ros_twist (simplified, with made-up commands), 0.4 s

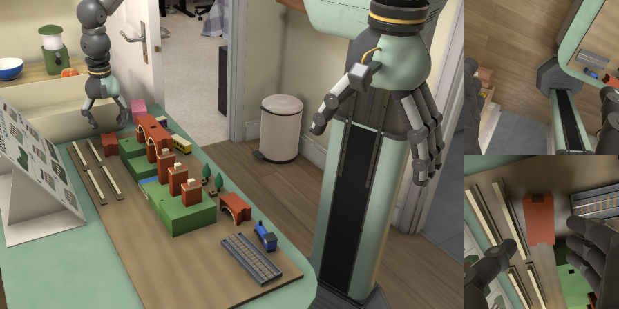R 392 -585 108, -1 1 -100, -87 49 1, 54, tips 0 -36 144, 23 35 147, 0 35 147, -23 35 147. L 563 252 444, 0 0 -100, 0 -100 0, 126, tips 0 76 145, 23 -74 147, 0 -74 147, -23 -74 147. Base. Camera 1055 432 729, -66 -54 -53, -65 76 2

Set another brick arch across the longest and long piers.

right_twist: {linear: {x: 0.001, y: -0.007, z: -0.063}, angular: {x: 0.00, y: 0.00, z: 0.00}}
right_gripper: {position: 0.054}
right_thumb: {thumb_x: 0.000, thumb_y: 0.000, thumb_z: 0.000}
right_index: {index_x: 0.000, index_y: 0.000, index_z: 0.000}
right_middle: {middle_x: 0.000, middle_y: 0.000, middle_z: 0.000}
right_ring: {ring_x: 0.000, ring_y: 0.000, ring_z: 0.000}
left_twist: {linear: {x: 0.000, y: 0.000, z: 0.000}, angular: {x: 0.00, y: 0.00, z: 0.00}}
left_gripper: {position: 0.126}
left_thumb: {thumb_x: 0.000, thumb_y: 0.000, thumb_z: 0.000}
left_index: {index_x: 0.000, index_y: 0.000, index_z: 0.000}
left_middle: {middle_x: 0.000, middle_y: 0.000, middle_z: 0.000}
left_ring: {ring_x: 0.000, ring_y: 0.000, ring_z: 0.000}
cmd_vel: {linear: {x: 0.000, y: 0.000}, angular: {z: 0.000}}
